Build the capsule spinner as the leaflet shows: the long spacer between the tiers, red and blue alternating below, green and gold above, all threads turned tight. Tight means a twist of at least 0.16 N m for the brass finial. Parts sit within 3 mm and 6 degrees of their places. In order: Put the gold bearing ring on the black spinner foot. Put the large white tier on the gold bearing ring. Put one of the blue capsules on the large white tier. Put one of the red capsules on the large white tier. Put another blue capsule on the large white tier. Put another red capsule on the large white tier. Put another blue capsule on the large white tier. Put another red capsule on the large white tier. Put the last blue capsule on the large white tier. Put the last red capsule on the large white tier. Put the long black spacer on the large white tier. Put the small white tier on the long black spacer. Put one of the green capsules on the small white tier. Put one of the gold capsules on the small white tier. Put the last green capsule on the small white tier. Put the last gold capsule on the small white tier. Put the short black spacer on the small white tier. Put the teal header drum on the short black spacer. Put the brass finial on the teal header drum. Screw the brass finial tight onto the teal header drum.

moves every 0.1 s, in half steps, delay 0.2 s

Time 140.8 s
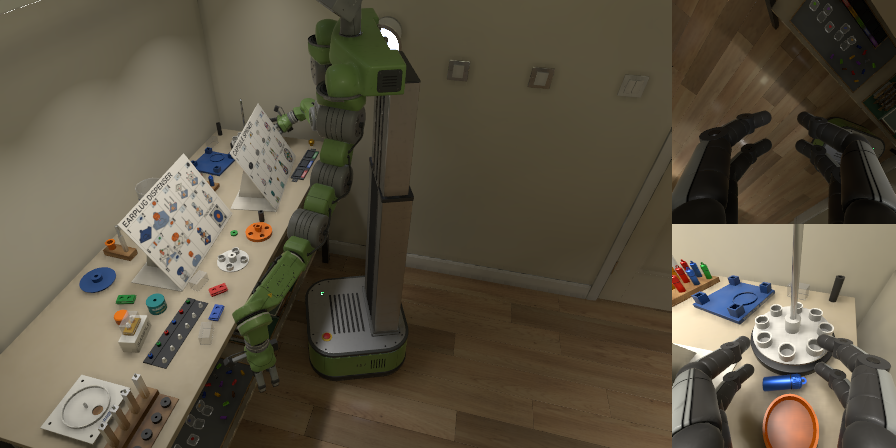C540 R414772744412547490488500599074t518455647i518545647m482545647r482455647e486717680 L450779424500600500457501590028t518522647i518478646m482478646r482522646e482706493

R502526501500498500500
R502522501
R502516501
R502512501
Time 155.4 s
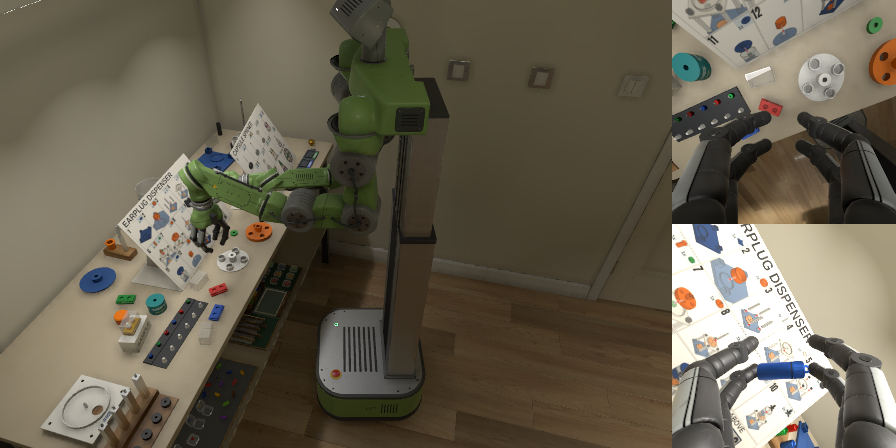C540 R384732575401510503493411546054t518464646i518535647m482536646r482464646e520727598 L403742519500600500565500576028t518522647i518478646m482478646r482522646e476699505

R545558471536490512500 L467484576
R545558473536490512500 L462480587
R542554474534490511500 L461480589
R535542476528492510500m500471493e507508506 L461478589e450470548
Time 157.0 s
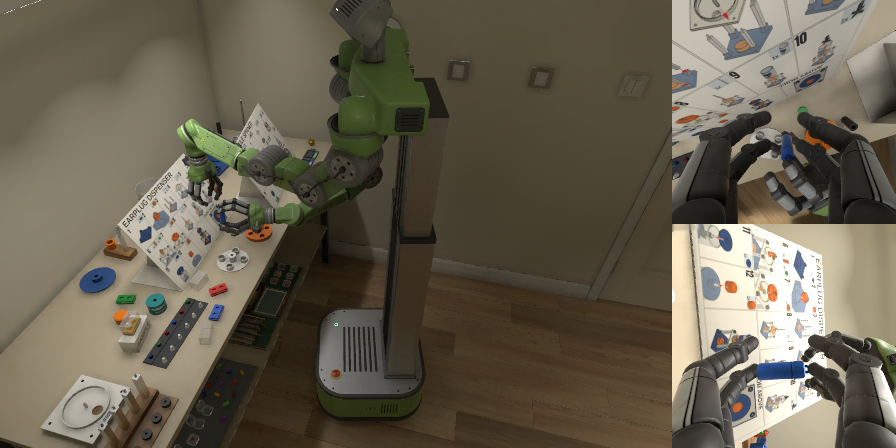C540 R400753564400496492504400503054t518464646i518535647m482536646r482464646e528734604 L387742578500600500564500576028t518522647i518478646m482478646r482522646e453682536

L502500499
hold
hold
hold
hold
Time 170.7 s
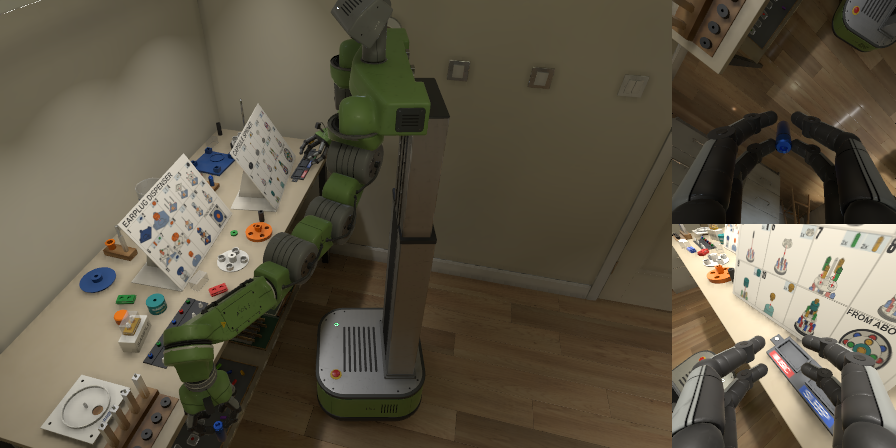C540 R469766684432554450440500580040t518472647i518528646m482528646r482472647e513711642 L438726367500600501591499541014t518515647i518485647m482485647r482516647e476676432

Lr500490496 E347456
E334452
E328451
E330452
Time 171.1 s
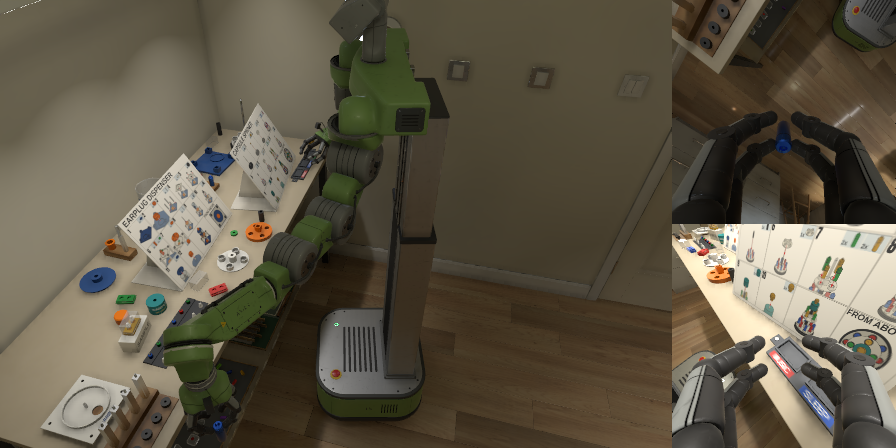C540 R469766684432554450440500580040t518472647i518528646m482528646r482472647e513711642 L438725367500600500591499541014t518515647i518485647m482484647r482515646e476676432

Lm500511496r500490497 E340455
E357459
E380466
E409474
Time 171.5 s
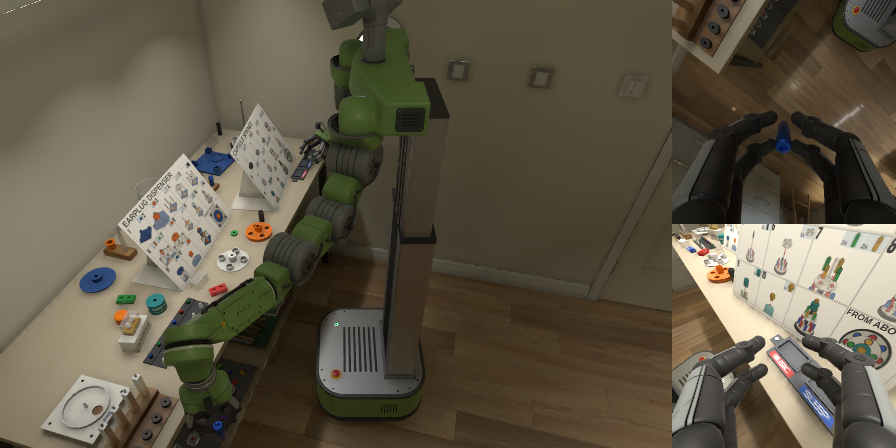C540 R469766684432554450440500580040t518472647i518528646m482528646r482472647e513711642 L438725367500600500591499541014t518515647i518485647m482484647r482515646e476676432

E442483
hold
hold
hold
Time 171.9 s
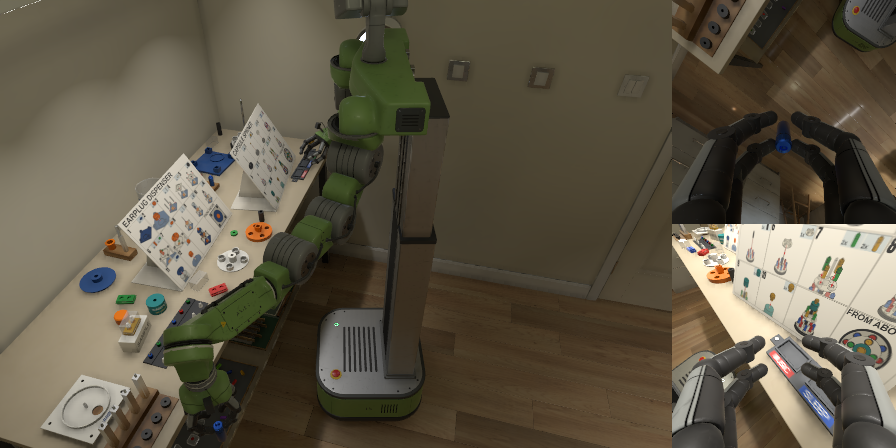C540 R469766684432554450440500580040t518472647i518528646m482528646r482472647e513711642 L438725367500600500591499541014t518515647i518485647m482484647r482515647e476676432

hold
hold
Lm500511495
hold
E507502
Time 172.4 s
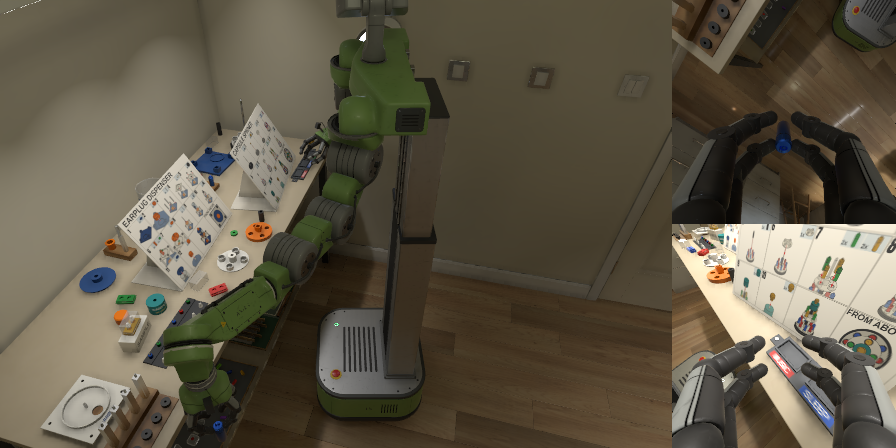C540 R469766684432554450440500580040t518472647i518528646m482528646r482472647e513711642 L438725367500600500591499541014t518515647i518485647m482484647r482515647e476676432

Lr500489496 E524504
E549508
E577512
E605517
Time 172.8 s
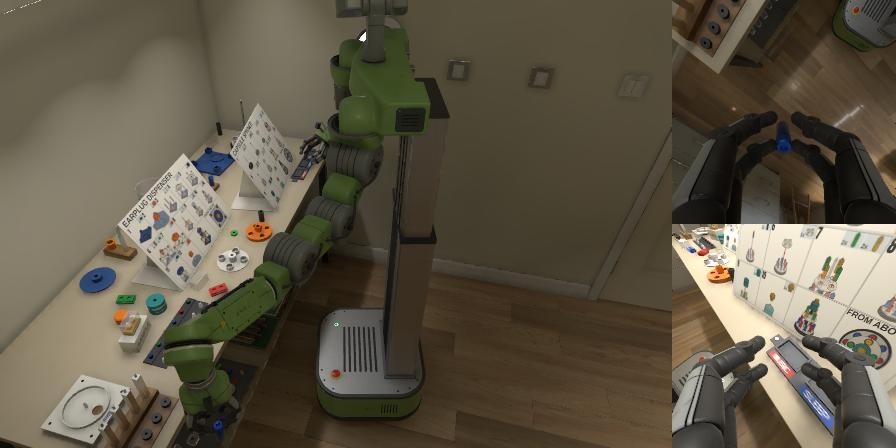C540 R469766684432554450440500580040t518472647i518528646m482528646r482472647e513711642 L438725367500600500591499541014t518515647i518485647m482485646r482516647e476676432

Lm500510497 E629521
E650524
E665526
E676528
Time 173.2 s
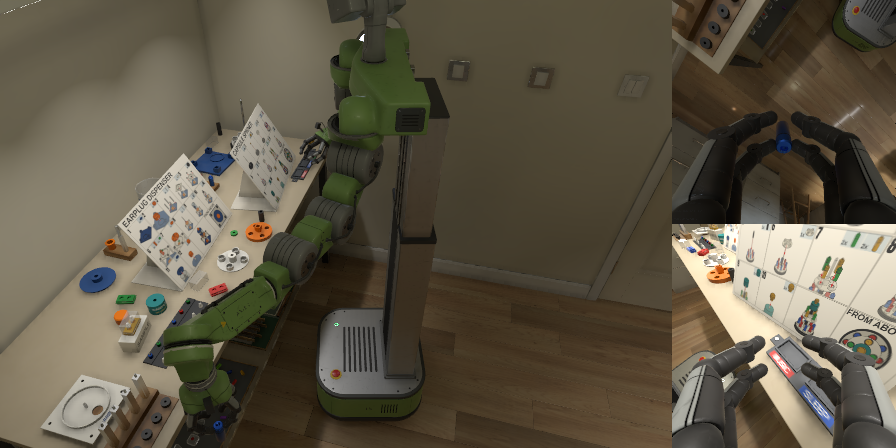C540 R469766684432554450440500580040t518472647i518528646m482528646r482472647e513711642 L438725367500600500591499541014t518515647i518485647m482485646r482516647e476676432

E681529
Lm500511496 E680529
Lr500489495 E673528
E661526
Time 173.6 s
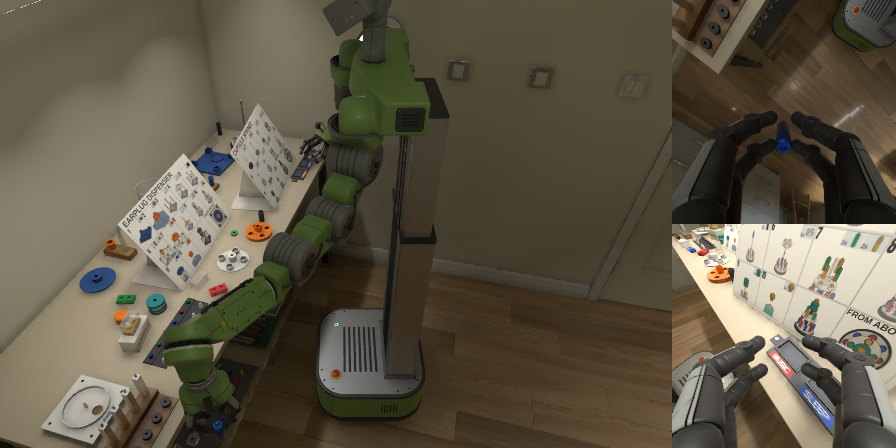C540 R469766684432554450440500580040t518472647i518528646m482528646r482472647e513710642 L438725367500600500591499541014t518515647i518485647m482485647r482516647e476676432

E643523
Lr500489496 E621519
E595515
E566511
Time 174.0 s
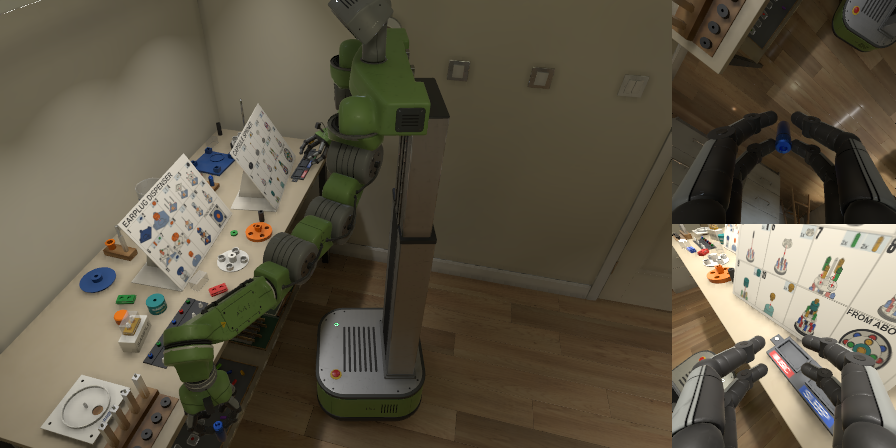C540 R469766684432554450440500580040t518472647i518528646m482528646r482472647e513710642 L438725367500600501591499541014t518515647i518485647m482484647r482515646e476676432

E538506
hold
hold
hold
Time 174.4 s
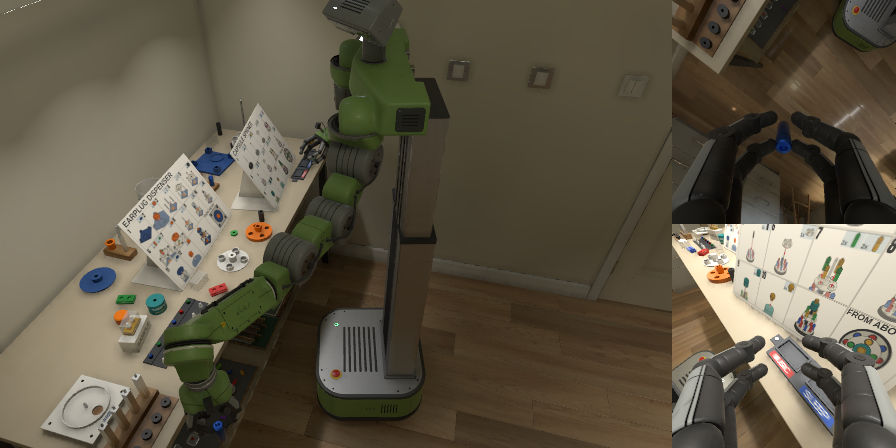C540 R469766684432554450440500580040t518472647i518528646m482528646r482472647e513711642 L438726367500600501591499541014t518515647i518485647m482484647r482515646e476676432

hold
Lr500489497
hold
R502498501
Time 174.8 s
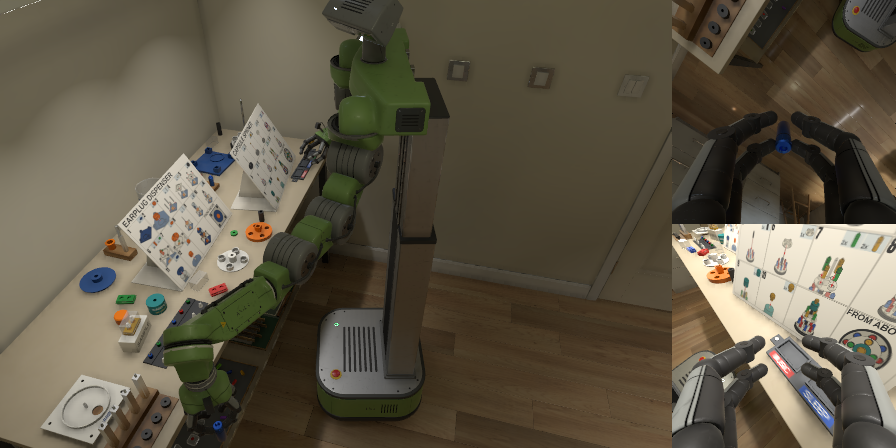C540 R469766684432554450440500580040t518472647i518528646m482528646r482472647e513711642 L438725367500600500591499541014t518515647i518485647m482485647r482515646e476676432

R502488501e500490500 L502486501e500482500
R502470501e500474500 L502470501e500466500
R502454501e498458499 L503452500r500489496e500454500
R503446500e500450497 L504446501e500450500
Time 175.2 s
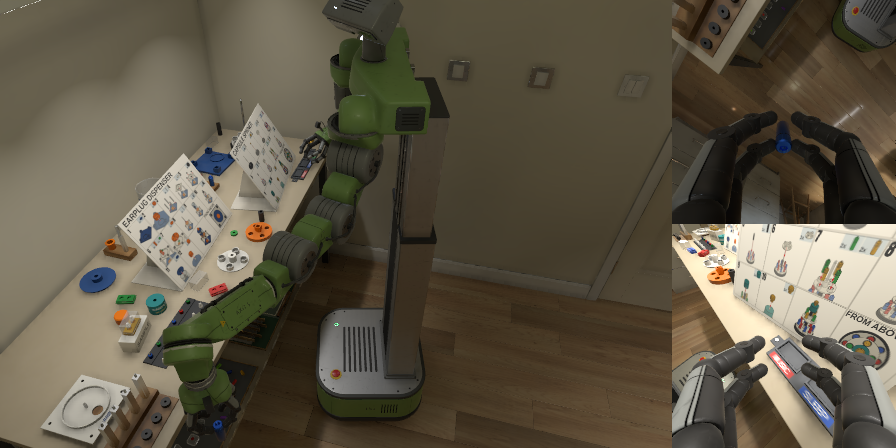C540 R469763684432554450440500580040t518472647i518528646m482528646r482472647e513708642 L438723367500600500591499541014t518515647i518485647m482485647r482515647e476672433

R503444500e498448499 L504442501e500446500
R503450500e500450500 L502448501e500450500
R502456501e499454502 L502454501e500454500
R502468501e500462503 L502466501e500464500
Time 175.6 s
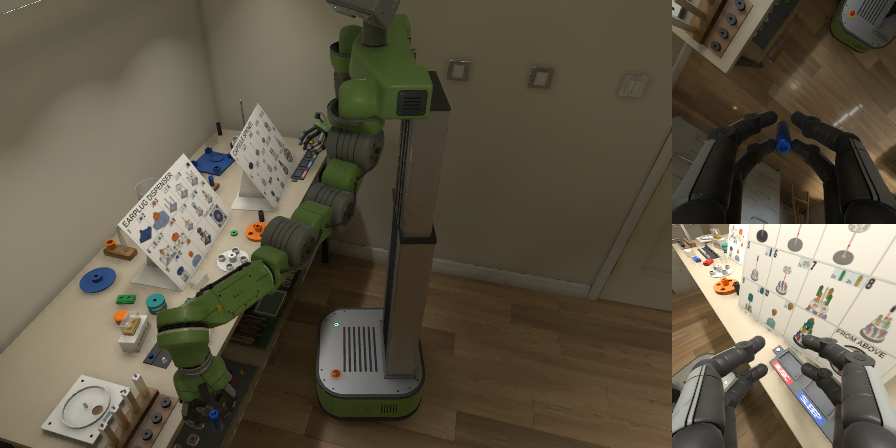C540 R469752684432554450440500580040t518472647i518528646m482528646r482472647e514698641 L438712367500600500591500541014t518515647i518485647m482485647r482515647e476662432

Re499480502 Lm500512497e500480500
hold
Lr500489495
hold
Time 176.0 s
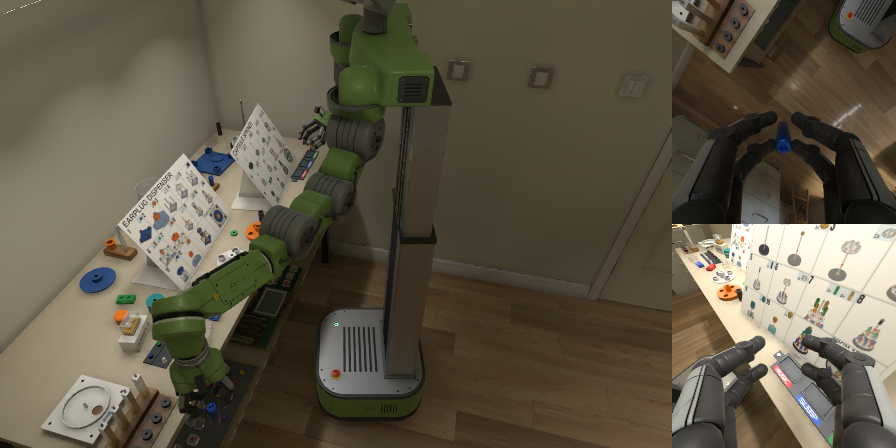C540 R469748684432554450440500580040t518472647i518528646m482528646r482472647e513693642 L438708367501600501591499541014t518515647i518485647m482485647r482515647e476657433

Lm500512495
hold
hold
Lm500511495r500489496 B500500497
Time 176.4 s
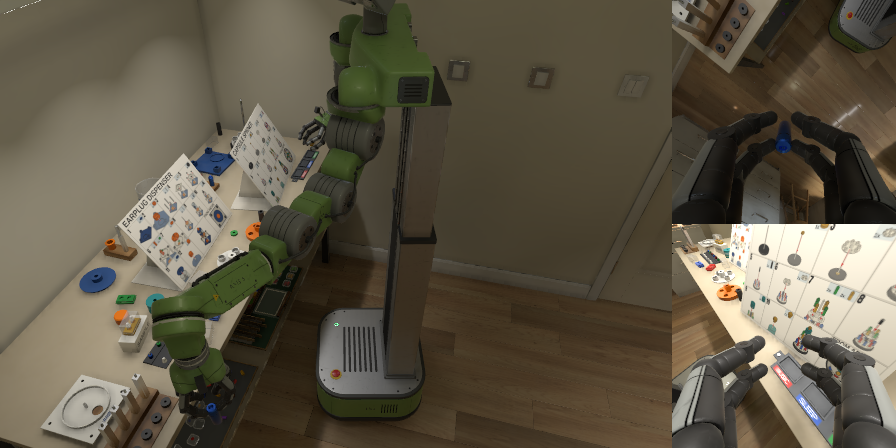C540 R469748684432554450440500580040t518472647i518528646m482528646r482472647e513693642 L438708367500600501591499541014t518515647i518485647m482485647r482516646e476657433

B501500491
B502501484
B502501477
B503501470
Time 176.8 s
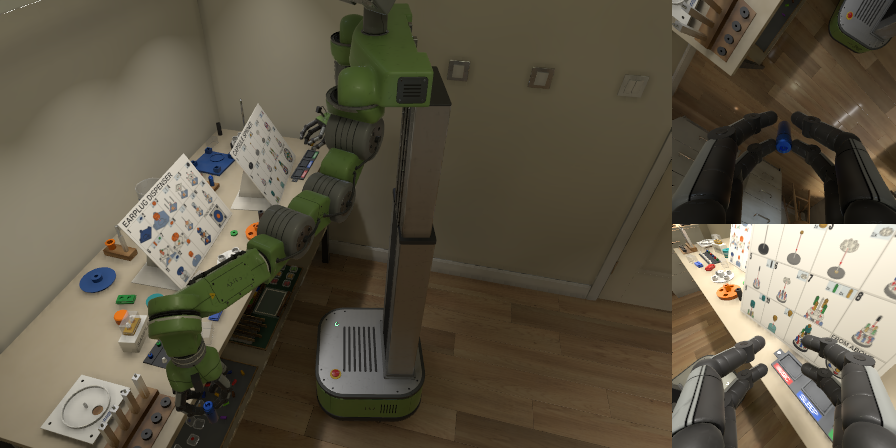C540 R472748685431554451442500582040t518472647i518528646m482528646r482472647e515693642 L434708369500600501592500538014t518515647i518485647m482485647r482516646e473657434

B503501464
R502500501 B504501458
B505501452
L503496502r500488496 B506502446
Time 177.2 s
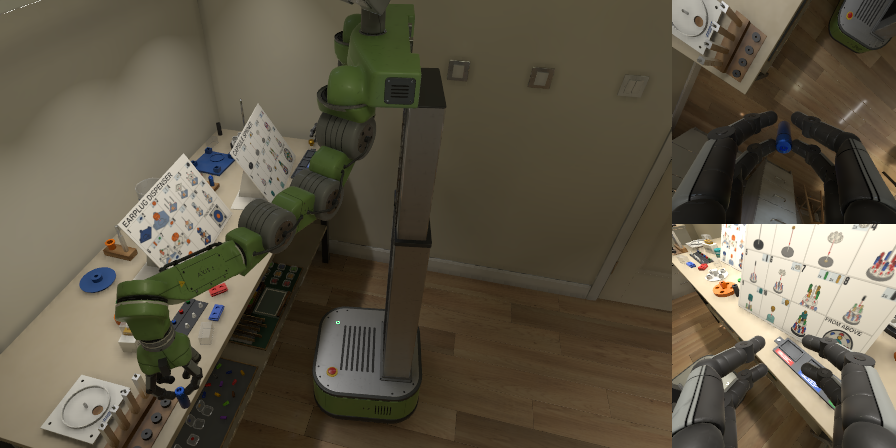C540 R485748690427554459451500587040t518472647i518528646m482528646r482472647e524693643 L415708379500600501596499529014t518515647i518485647m482485647r482516646e461657440

B506502441
B506502436
B506502431
B507502427
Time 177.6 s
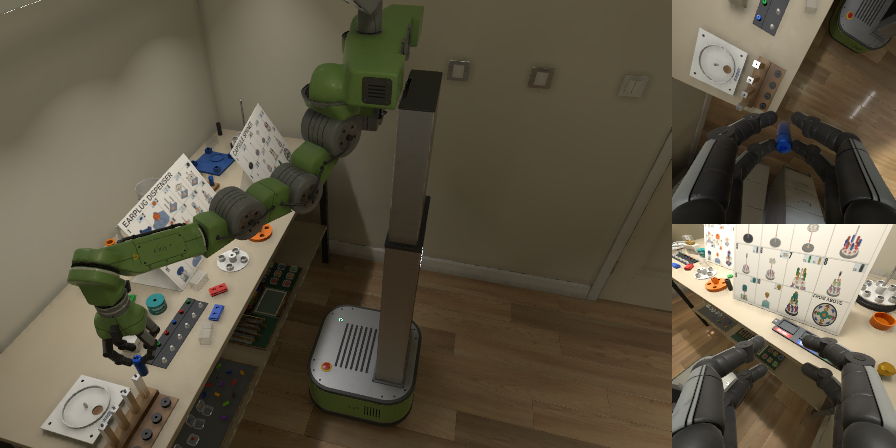C540 R507748696421554471466500594040t518472647i518528646m482528646r482472647e537693643 L386708401501600500599499513014t518515647i518485647m482485647r482515646e442657453

B508502423
B508502420
B508502417
L502498500 B508502414
